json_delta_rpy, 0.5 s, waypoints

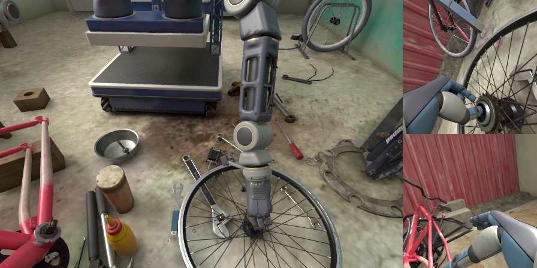R 535 -417 411, 68 61 -41, 71 -69 15, 81, tips 13 -10 103, 18 89 104, 3 90 105, -11 90 102. L 822 393 101, 11 29 -95, -99 13 -8, 6, tips 13 -26 104, 13 -53 106, 5 -37 63, -8 -34 56. Camera 1055 269 598, -74 -6 -67, -8 100 -1

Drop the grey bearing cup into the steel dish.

{"left": {"position": {"x": 0.2, "y": -0.2, "z": -3.2}, "grip": 0.00, "thumb": {"thumb_x": -0.2, "thumb_y": -3.9, "thumb_z": 0.0}, "index": {"index_x": 0.5, "index_y": 7.0, "index_z": -0.4}, "middle": {"middle_x": -0.1, "middle_y": 0.1, "middle_z": 0.0}, "ring": {"ring_x": 0.0, "ring_y": 0.0, "ring_z": 0.1}}}
